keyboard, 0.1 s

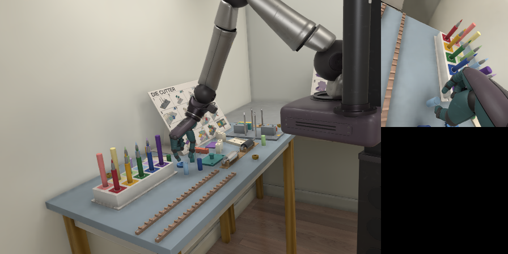R -63 351 975, 0 100 0, -91 0 -41, 16, tips 15 25 124, 15 69 125, 7 44 74, -10 40 66, -21 39 60. Base. Camera 420, -3 25 97, 99 11 0

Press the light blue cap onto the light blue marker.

-
